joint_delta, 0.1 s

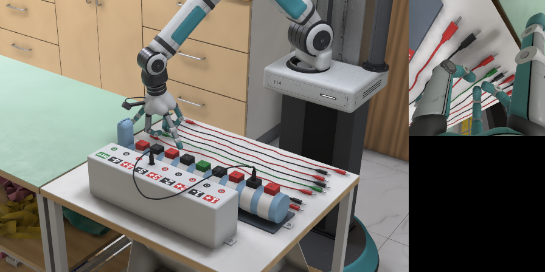R joints 26 37 97 -4 55 165, 523 -242 34, -17 2 -99, -97 14 17, 18, tips 0 -17 132, 111 -36 131, 10 14 132, -10 14 133, -113 -37 129. Torso joints 608. Base. Camera 1972 957 1006, -72 -52 -46, -59 81 1

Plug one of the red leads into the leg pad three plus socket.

R498523487502489497501t500501500i503499497m501499500r500500500l500500500
